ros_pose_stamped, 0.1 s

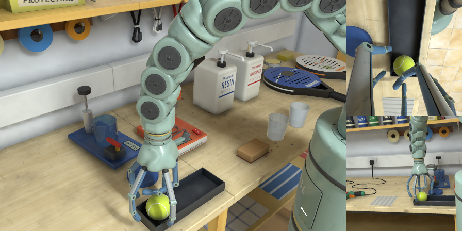R 492 12 47, 0 0 -100, 12 99 0, 117, tips 0 -65 192, -33 11 144, 38 52 192, -38 53 191, -62 -20 192. Camera 422 599 638, 5 -87 -49, -100 -7 1
pose: {position: {x: 0.4923, y: 0.0121, z: 0.0472}, orientation: {x: 0.059, y: 0.998, z: -0.001, w: 0.000}}
gripper: {position: 0.1174}
thumb: {thumb_x: 0.0000, thumb_y: -0.0648, thumb_z: 0.1916}
index: {index_x: -0.0328, index_y: 0.0106, index_z: 0.1443}
middle: {middle_x: 0.0381, middle_y: 0.0524, middle_z: 0.1916}
ring: {ring_x: -0.0383, ring_y: 0.0527, ring_z: 0.1912}
little: {little_x: -0.0620, little_y: -0.0201, little_z: 0.1919}

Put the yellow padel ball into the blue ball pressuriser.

pose: {position: {x: 0.4926, y: 0.0121, z: 0.0473}, orientation: {x: 0.059, y: 0.998, z: -0.002, w: 0.001}}
gripper: {position: 0.0996}
thumb: {thumb_x: 0.0000, thumb_y: -0.0488, thumb_z: 0.1917}
index: {index_x: -0.0328, index_y: 0.0103, index_z: 0.1442}
middle: {middle_x: 0.0301, middle_y: 0.0414, middle_z: 0.1916}
ring: {ring_x: -0.0313, ring_y: 0.0427, ring_z: 0.1912}
little: {little_x: -0.0618, little_y: -0.0203, little_z: 0.1919}
